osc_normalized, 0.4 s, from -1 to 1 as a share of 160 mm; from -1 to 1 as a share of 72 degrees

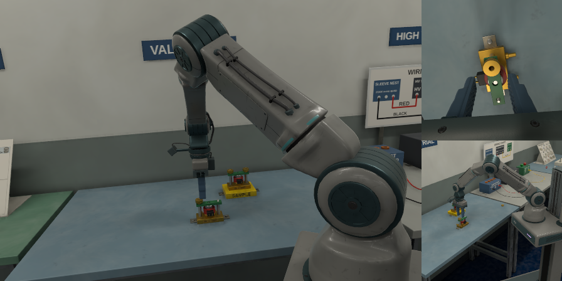R 507 -307 102, 0 1 -100, 46 -89 -1, 41. Base. Camera 74 470 489, 44 -87 -24, -90 -44 -6

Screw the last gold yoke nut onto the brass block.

[-0.509, -0.244, 0.038, -0.001, -0.002, 0.358, 0.26, 0.000, 0.000, 0.000]
